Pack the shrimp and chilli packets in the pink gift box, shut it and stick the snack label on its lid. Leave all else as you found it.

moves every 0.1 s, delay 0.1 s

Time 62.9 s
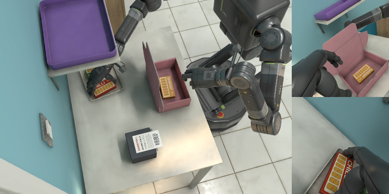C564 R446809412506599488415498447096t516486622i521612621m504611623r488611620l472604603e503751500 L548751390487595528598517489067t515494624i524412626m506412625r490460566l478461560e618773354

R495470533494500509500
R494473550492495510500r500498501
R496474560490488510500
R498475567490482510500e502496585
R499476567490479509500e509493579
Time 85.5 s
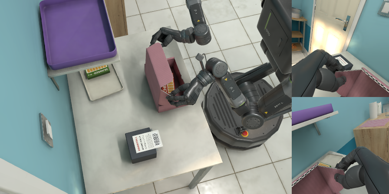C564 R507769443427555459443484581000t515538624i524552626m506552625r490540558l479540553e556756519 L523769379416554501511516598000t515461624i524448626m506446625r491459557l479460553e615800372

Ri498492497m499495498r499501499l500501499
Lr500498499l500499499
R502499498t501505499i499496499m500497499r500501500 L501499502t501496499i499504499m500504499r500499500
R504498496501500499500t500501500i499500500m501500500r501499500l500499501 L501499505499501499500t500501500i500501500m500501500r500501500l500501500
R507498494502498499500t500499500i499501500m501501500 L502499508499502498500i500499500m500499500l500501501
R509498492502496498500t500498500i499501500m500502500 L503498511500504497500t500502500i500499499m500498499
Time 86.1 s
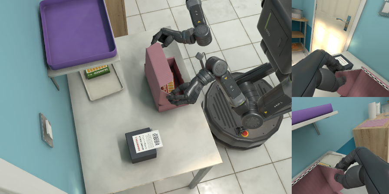C564 R507769443427556460443484581000t515538624i525553627m506553626r491541557l478541552e555756518 L523769380417555500511516598001t515462624i525447626m507446626r490459557l478459552e615800372

R510498490502492497500t500497500i500502500m500502500 L504498513500509496500t500502500i500498499m500498499
R509498489502487496500t500497500m500503500 L504498512500513495500t500503500i499498499m500498499e500497490
R508498491503482495500t500492500i500510498m500510499r499500503l501500502 L503498510500518494500t500509501i499489500m500492500r500500503l501501502e501494480
R506498493505477494500t500487500i499511496m500514499r500499504l500500503 L501498509498523492500t500514500i499485499m499485499r500501504l501502503e502491475
R504497497509471494500t500483500i499519497m500517500r500500506l500499503 L501497505495529491500t500518500i500481498m499480498r500500509l501501505e505490469
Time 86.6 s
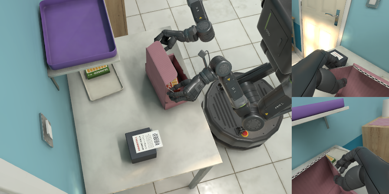C564 R512769438440562449427485567016t515531624i525564627m507561625r490540558l478540553e556755521 L525769386423562516532515594017t515468624i524437626m507437626r490459559l478460553e615799369

R502496501511465496500t500482500i499522495m500517500l501498503 L502497500492535491500t500518500i498476497m499477498r500500508e509487460
R497496509515461501500t500484500i498522496m500516501l501498503 L502496491486539493500t500515500i497477496m500486500r500499507l500500503
R491496517520458506500t500491500i498516497m500510500r499500502e524474551 L501496480479541496500t500508500i497484497m500495501r500499504
R483495526521460515500t500497500i499508499r499500502l500500502e527478546 L498496468475540503500i500499501m501501501r500500502l500500502
R474493532515464525500i499502501e529488541 L494495459475537514500i502508503r500500499
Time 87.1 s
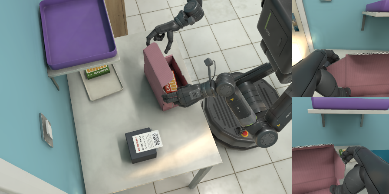C564 R511769441476578442403475506065t515509625i522595621m507584625r490540564l479538558e563745543 L526769383450578539581526552066t515490624i521405622m506414625r490459569l478461558e620791348

R470494531510467530500i502492504r500500502 L489494458478534521500i502510503m500501500
R474494515507470529500i502489504l500501501 L484493474481530522500r500500498
R480491496506472527500 L480491492483527521500r500500498
R485491485505473526500 L480491504483526520500e489486495
R494488483505474526500 L487489510483526521500e485493502
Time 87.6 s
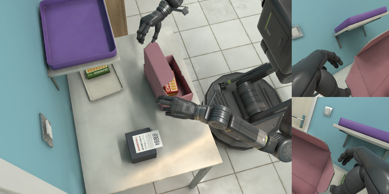C564 R499766448471575440436439454060t515509625i524585625m507584625r490540566l478539559e571739554 L518766371447575539579561490061t515491624i523415625m506415625r490459567l478461560e631779329

R503486483506473527500 L494487517483527521500e482499509
R510486482505476523500 L499487521485524518500t501500500
R510491481503483513500 L500490522491516512500
R510497481502491504500 L500496521496508504500t501499500
R511498481503497499500t501500500 L501499521497503498500
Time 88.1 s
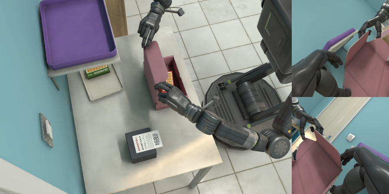C564 R500761439470569434481428433060t514509624i524585625m507584625r490540566l478539559e565726545 L515761380442569543549572451061t515491624i523415625m506415625r490459566l478461560e623777333

R514499482505500499500 L503499520496501496500
R516500485505501501500i500499500 L506500519495500499500
R517502489504501504500 L510502517495499502500
R519503494502501507500t502502500 L515504514495499505500
R518503498502501507500 L515503509495499505500
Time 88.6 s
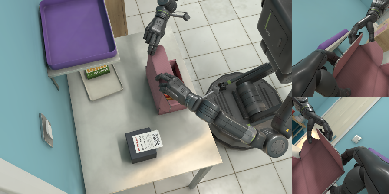C564 R506762432468573439483433428062t514508624i523585625m507584625r490540566l478539559e564724543 L517762389443573538549568445061t515491624i523415625m506415625r490459566l478461560e621776333

R511502500t502503500i500499501 L510502505497500503500
hold
hold
Ri501498500
L501499500i501501500
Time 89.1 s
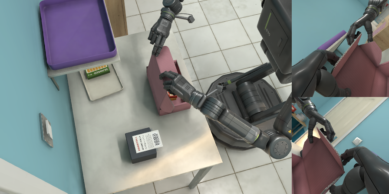C564 R510762432464572440486433427061t515509624i523586626m507584625r490540566l478539560e565729546 L520762390440572536547568443061t515491624i523415625m506415625r490459566l478461560e624777332

Ri501497500 L502499499i501501501
Rt502503500i500497500 L506495491501500504500i501502501
L513491480504499509500
Rt501503500 L518490466505499511500
Rt501502500 L519493457505499510500i499500499
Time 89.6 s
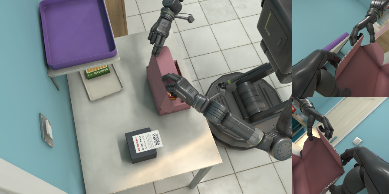C564 R510762432464572440486433427060t516509624i524585626m507584625r490540566l478539560e565729546 L523760386435566537542573446060t515491624i524417626m506415625r490459566l478461560e627779331

L512497456503500507500
Ri500496500 L502500460501500503500
L488501474i500499500
Rt500502500 L477501491
Ri500496499 L480502508e482498507
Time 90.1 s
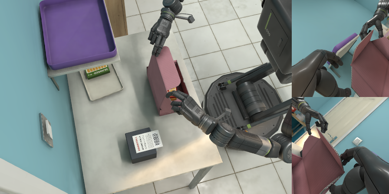C564 R510762432464572440486433427060t516509624i524585626m507584625r490540566l478539560e565729545 L524760368430559539537578448060t515491624i523416625m506415625r490459566l478461560e635782329

L491504517
L504505519
L510503518
L508501518500501500500
L502500520499503500500
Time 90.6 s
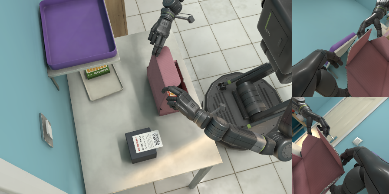C564 R510762432464572440486433427059t515510624i524585625m507584625r490540566l478539560e565729545 L522762375430560539537577448061t515491624i524416625m506415625r490459566l478461560e632782331

Rt501501500i499496501 L499499522498503498500
L499499523497501495500
L500499516498499495500
L501499508
Lt503498500
